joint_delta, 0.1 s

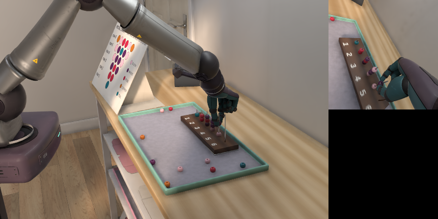R joints -4 45 12 85 39 31 -79, 612 210 79, 0 0 -100, 52 86 0, 3, tips 15 34 123, 16 60 124, 7 45 62, -10 43 56, -22 42 51. Torso joints 689. Camera 521 -921 598, -6 92 -39, 100 4 -5

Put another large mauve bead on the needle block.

R509522514504506477479497t501504499i500496499m500500500r500500500l500500500
